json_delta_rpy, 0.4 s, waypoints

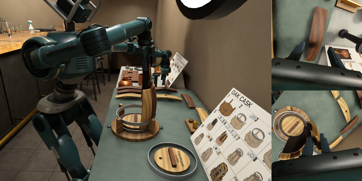R 404 93 301, 4 26 -96, 12 96 26, 20. L 384 552 88, -9 19 -98, -38 90 21, 66. Base. Camera 705 -790 531, -35 87 -36, 92 38 4

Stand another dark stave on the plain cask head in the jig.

{"right": {"position": {"x": 2.1, "y": -19.4, "z": -53.8}, "rotation": {"roll": 0.0, "pitch": 0.1, "yaw": -0.5}, "grip": 0.00}, "left": {"position": {"x": 6.5, "y": 8.0, "z": -44.6}, "rotation": {"roll": 0.2, "pitch": -0.3, "yaw": -0.1}}, "base": {"forward": -0.1, "left": -0.1, "turn_left": 0.0}}
